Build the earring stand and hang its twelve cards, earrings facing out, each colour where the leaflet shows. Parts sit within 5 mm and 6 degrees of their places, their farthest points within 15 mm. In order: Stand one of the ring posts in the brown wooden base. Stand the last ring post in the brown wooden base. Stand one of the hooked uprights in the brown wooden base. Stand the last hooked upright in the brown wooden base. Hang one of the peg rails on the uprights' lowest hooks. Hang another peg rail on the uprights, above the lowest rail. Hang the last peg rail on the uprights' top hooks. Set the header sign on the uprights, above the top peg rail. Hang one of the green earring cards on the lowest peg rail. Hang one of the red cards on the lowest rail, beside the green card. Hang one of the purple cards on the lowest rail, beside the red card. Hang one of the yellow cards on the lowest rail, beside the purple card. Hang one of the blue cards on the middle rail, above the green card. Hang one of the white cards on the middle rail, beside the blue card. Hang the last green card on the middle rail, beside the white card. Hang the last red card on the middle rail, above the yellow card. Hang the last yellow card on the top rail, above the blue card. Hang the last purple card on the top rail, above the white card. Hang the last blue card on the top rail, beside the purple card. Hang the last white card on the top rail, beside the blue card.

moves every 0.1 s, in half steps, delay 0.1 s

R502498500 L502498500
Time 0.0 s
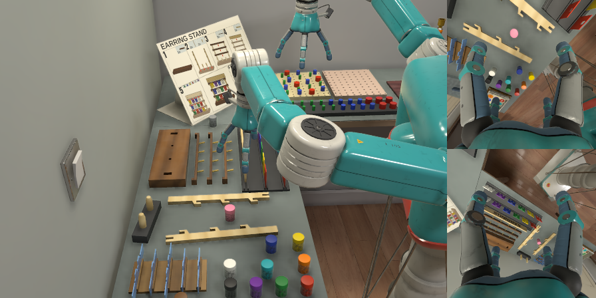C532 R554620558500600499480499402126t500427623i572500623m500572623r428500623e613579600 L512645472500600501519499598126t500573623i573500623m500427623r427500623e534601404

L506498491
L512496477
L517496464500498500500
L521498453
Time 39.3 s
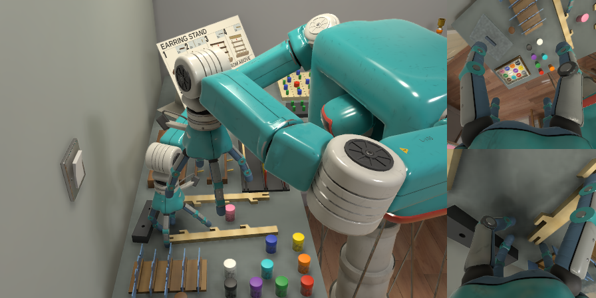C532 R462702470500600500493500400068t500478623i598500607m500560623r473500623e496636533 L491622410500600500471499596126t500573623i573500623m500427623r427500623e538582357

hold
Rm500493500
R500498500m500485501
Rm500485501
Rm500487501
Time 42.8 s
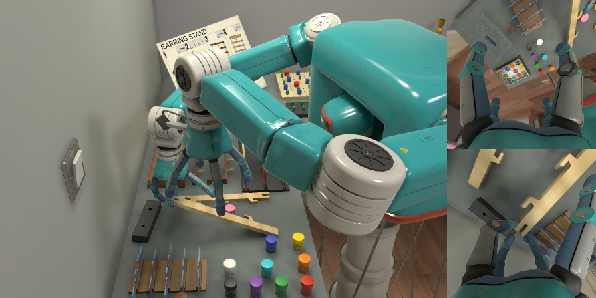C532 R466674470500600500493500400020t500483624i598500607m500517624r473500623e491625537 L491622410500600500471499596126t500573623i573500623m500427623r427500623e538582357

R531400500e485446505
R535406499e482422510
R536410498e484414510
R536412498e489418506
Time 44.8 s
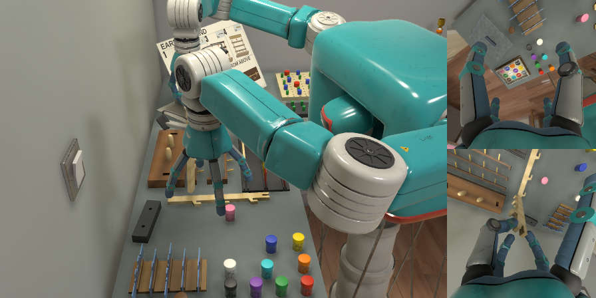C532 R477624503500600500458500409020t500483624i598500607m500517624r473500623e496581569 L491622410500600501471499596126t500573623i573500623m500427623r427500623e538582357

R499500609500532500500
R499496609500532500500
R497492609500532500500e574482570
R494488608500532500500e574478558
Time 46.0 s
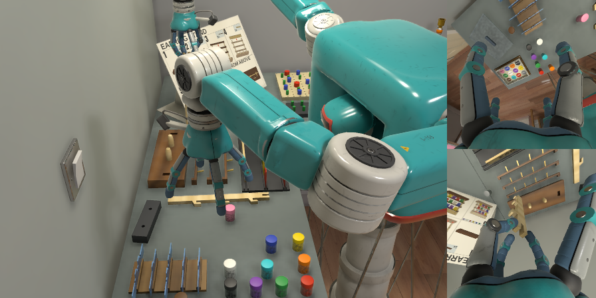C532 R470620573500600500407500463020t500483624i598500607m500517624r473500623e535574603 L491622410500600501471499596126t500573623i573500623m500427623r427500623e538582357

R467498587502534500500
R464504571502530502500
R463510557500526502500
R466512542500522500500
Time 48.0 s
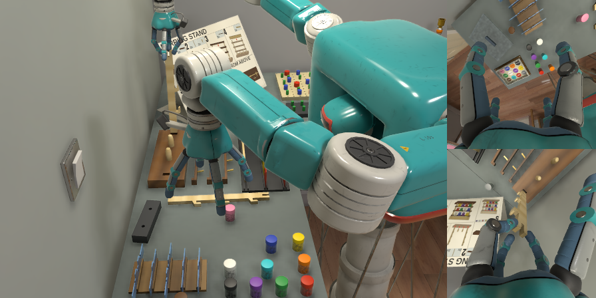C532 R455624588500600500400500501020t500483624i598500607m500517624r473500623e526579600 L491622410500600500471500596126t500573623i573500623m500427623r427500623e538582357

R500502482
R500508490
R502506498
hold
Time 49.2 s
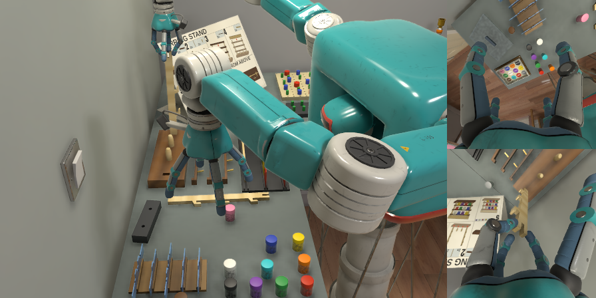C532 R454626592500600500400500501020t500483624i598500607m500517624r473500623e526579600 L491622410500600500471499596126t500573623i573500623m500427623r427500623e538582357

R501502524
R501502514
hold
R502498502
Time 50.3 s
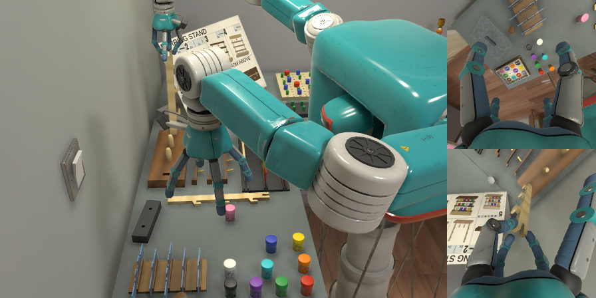C532 R454627595500600506400500501020t500483624i598500607m500517624r473500623e526579600 L491622410500600500471500596126t500573623i573500623m500427623r427500623e538582357

R500496459516500501500
R500498459502500500500
R500502463487500499500
R502502473482500500500
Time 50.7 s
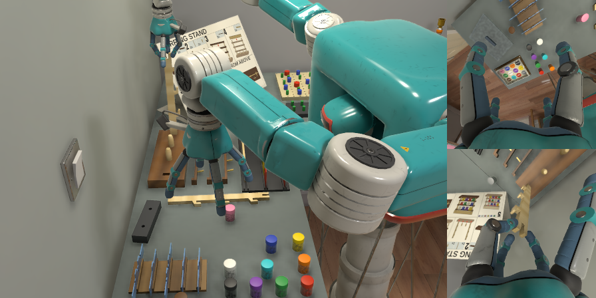C532 R454627587500599510400500501020t500483624i598500607m500517624r473500623e524579599 L491622410500600501471499596126t500573623i573500623m500427623r427500623e538582357

R503502483484500499500
R500500492490500500500
hold
hold
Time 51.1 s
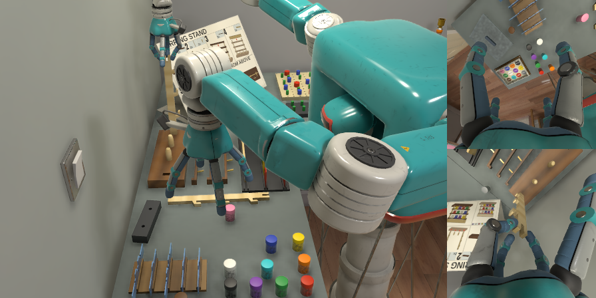C532 R453627583500600501400500501020t500483624i598500607m500517624r473500623e524580599 L491622410500600500471499596126t500573623i573500623m500427623r427500623e538582357

hold
Rt500500499i498500501m500500499r508500500
Ri489500509r506500501
Rt500501498i487500510r507500501
Ri487500509m500499498r508500499
Rt500503498i486500508m500498498
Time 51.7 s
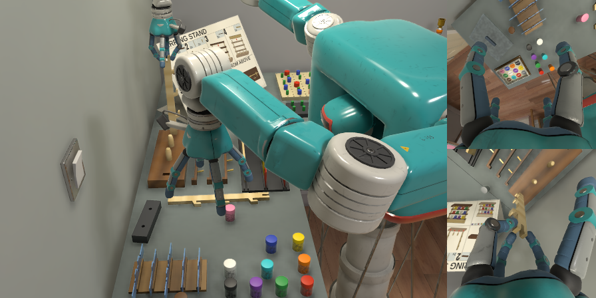C532 R453627583500600501400500501022t500483623i589500614m500518623r479500624e524580599 L491622410500600500471499596126t500573623i573500623m500427623r427500623e538582357

Rt500503500i486500508m500496499
Ri485500507m500495500r502500500
Rt500503501i485500506m500494500
Rt500503501i485500505m500493500
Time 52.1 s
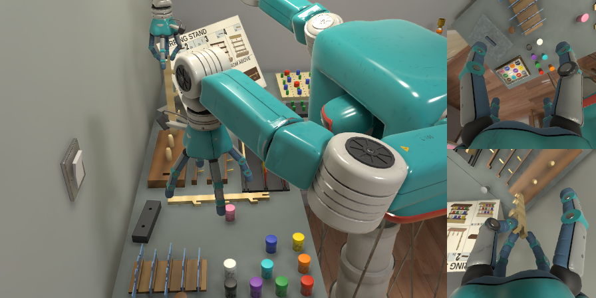C532 R453628583500600501400500501021t500483623i575500622m500518623r485500623e524580599 L491622410500600500471499596126t500573623i573500623m500427623r427500623e538582357

Ri484500504m500493499
Ri484500503m500493498
Rt500503498i484500503m500493497
Rt500501497i503500498m500501498
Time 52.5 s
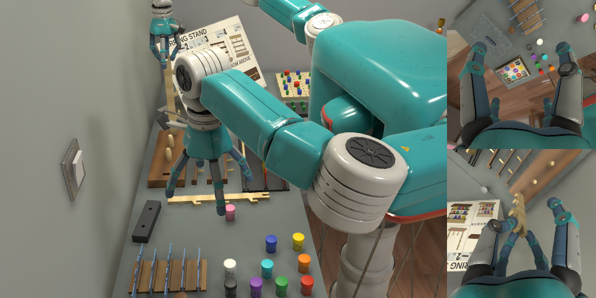C532 R453627583500600501400500501020t500483625i555500627m500516625r485500623e524580599 L491622410500600500471499596126t500573623i573500623m500427623r427500623e538582357

Rt500501495i490500500m500504499
Rt500502495i484500500m500506499
Rt500503495i484500500m500503499
Rt500503498i485500499m500500499
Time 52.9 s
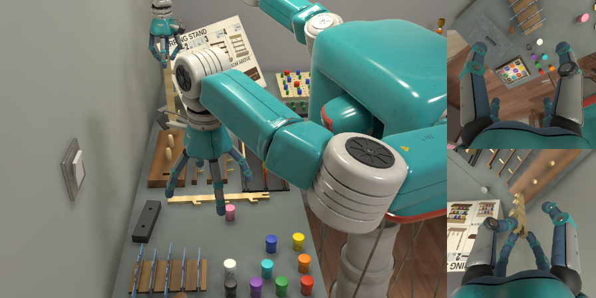C532 R453628584500600501400500501023t500483621i547500628m500519623r485500623e524580599 L491622410500600500471499596126t500573623i573500623m500427623r427500623e538582357

Rt500501502i485500498m500497500
Rt500499505i485500497m500495500
Rt500503504i487500498m500494501
Rt500503503i488500497m500494500
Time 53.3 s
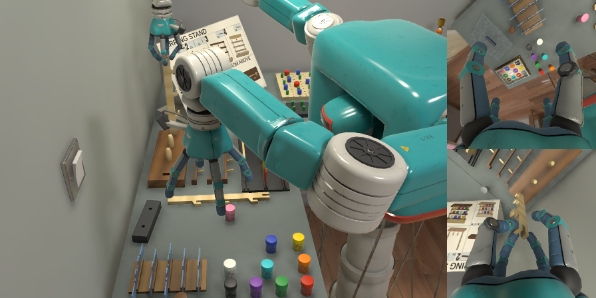C532 R453627583500600501400500501022t500484622i529500626m500520623r485500623e524580599 L491622410500600500471499596126t500573623i573500623m500427623r427500623e538582357

Rt500502503i490500498m500493500
Rt500500501m500491498
Rt500500499m500490496
Rt500496497m500493496
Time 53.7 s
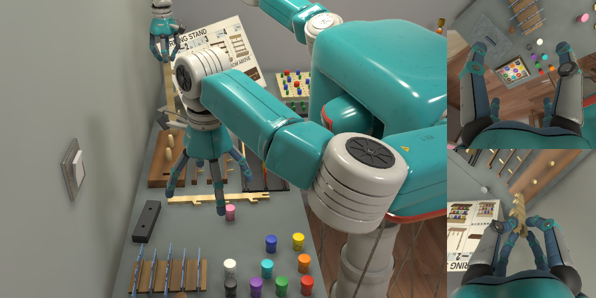C532 R453627583500600501400500501020t500483627i517500624m500517625r485500623e524580599 L491622410500600500471499596126t500573623i573500623m500427623r427500623e538582357

Rt500504498i495500500m500496499r505500500
R502498502t500507497i495500500m500498499
Rt500505498i494500500m500499500r506500500
R503498503i494500500r501500499
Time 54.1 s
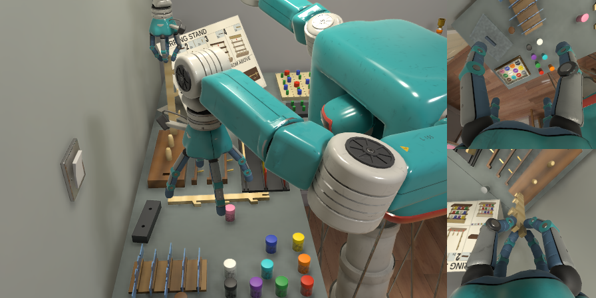C532 R453627584500600501400500501020t500481625i513500624m500515624r486500624e524580599 L491622410500600500471499596126t500573623i573500623m500427623r427500623e538582357

Ri494500500r500500499
Ri494500500
Rt500508497i492500496m500490496r510500496
Rt500517491i480500485m500476486r524500486
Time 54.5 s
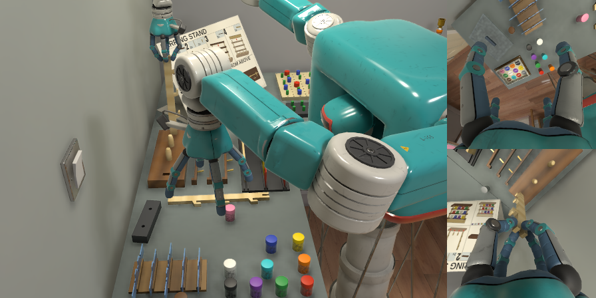C532 R453628584500600501400500501021t500482624i508500625m500516625r486500624e524580599 L491622410500600500471499596126t500573623i573500623m500427623r427500623e538582357

Rt500521488i475500480m500471481r529500481
R502498500i475500480m500470480
R502502500m500470479
R502506500t500520488i475500480m500469479r527500481
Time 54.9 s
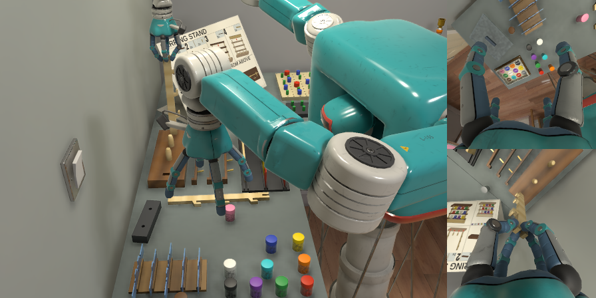C532 R453628584500600501400500501017t500484623i506500623m500515624r489500623e524580599 L491622410500600500471499596126t500573623i573500623m500427623r427500623e538582357

R502512500t500521487i474500479m500468477r529500479
R500516502t500523485i471500475m500465473r531500475
R500518502t500525484i469500473m500463471r533500473
R502518500
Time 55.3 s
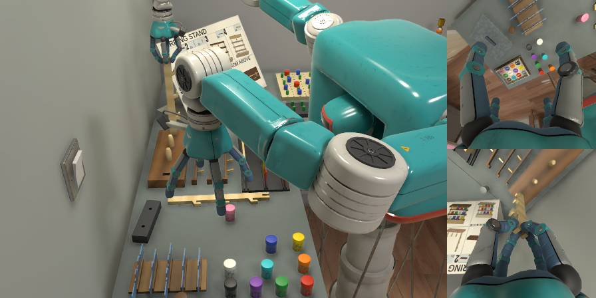C532 R453630584500600501400500501017t500485623i506500622m500515624r490500623e524580599 L491622410500600501471499596126t500573623i573500623m500427623r427500623e538582357

R502518500
R502516502
R502518502
R502518502
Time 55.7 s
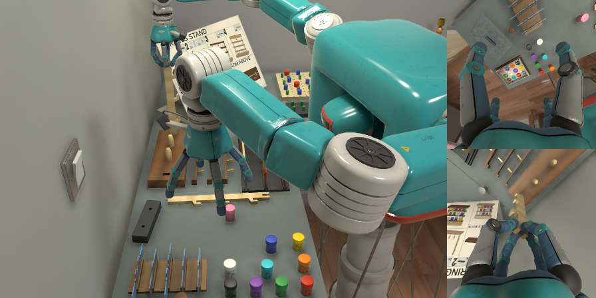C532 R454633584500600501400500501017t500485623i506500622m500515624r490500623e524581599 L491622410500600501471499596126t500573623i573500623m500427623r427500623e538582357

R502520502
R500524502i470501473m499464471r532501474
R500530502
R500532502499500496500
R503534503
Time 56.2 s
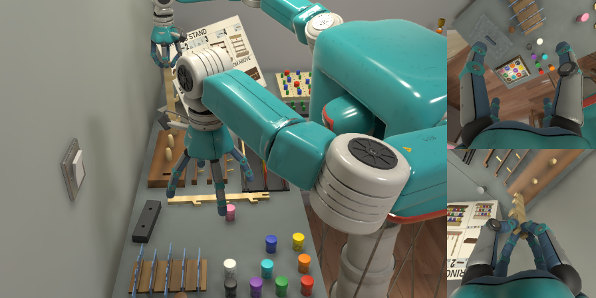C532 R453633583498600500400498501017t500485623i506500622m500515623r490500622e525581600 L491622409500600501471499596126t500573623i573500623m500427623r427500623e538582357

hold
R503536503
hold
R501538504
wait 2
R503532503
R501526506
R502520508
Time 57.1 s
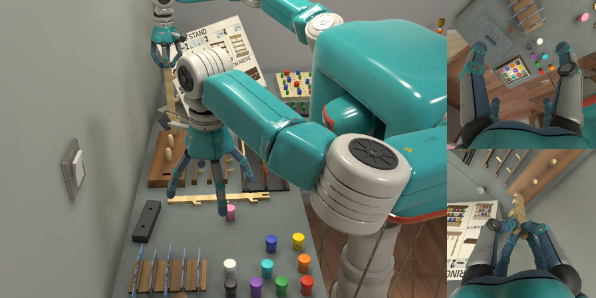C532 R453633584499600500400499501017t500485623i506500622m500515623r490500622e525581600 L491622409500600501471499596126t500573623i573500623m500427623r427500623e538582357

R501516506
R503514503
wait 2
Rt500513493i483500489m500479489r519500489
R503512503t500501500i499500500m500499500r501500500
R503500503t500498500i501500500m500501500r499500500
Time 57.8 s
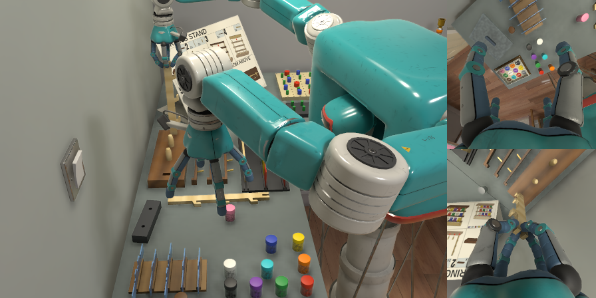C532 R453633584499600500400499501017t500485623i506500622m500515623r490500622e525581600 L491622410500600501471499596126t500573623i573500623m500427623r427500623e538582357

R501486504t500497500i502500500m500502500r498500500
R500462500500498500500t500497499i503500499m500503499r497500499
R501442496500496502500t500493499i512500499m500507499r490500499
R499456488502490502500t500491500i517500500m500509500r486500500
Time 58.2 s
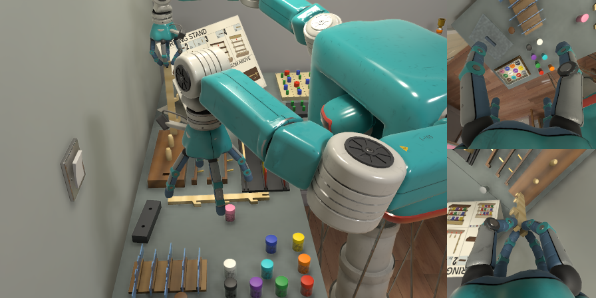C532 R453630585500600500400500500023t500481623i509500623m500518624r487500623e524580599 L490622410500600500471500596126t500573623i573500623m500427623r427500623e538582357

R491484477502484502500t500494501i515500501m500507500r489500501
R483510457503476503500
R478526437503470505500m500501500
R484548436503466505500t500501500
